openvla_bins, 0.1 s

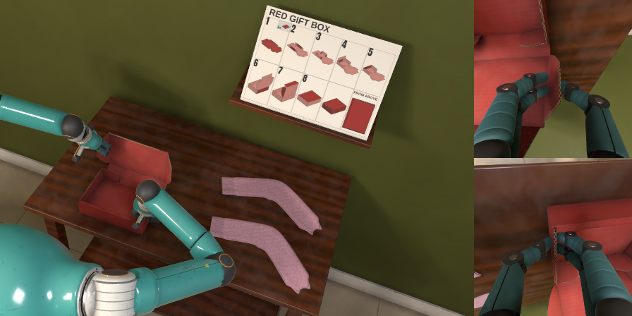R -296 196 1668, -18 42 89, -91 -40 0, 0, tips 0 -8 145, 12 6 146, -12 7 146. L -462 -35 1720, 11 25 96, -89 -41 21, 11, tips 0 14 144, 12 -15 146, -12 -13 146. Base. Camera 1455, 13 -66 -74

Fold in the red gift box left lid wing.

128 128 128 128 128 128 0 128 128 128 128 128 128 128 128 128 126 128 127 126 136 138 28 128 129 128 128 128 128 128 127 128 128 128 128
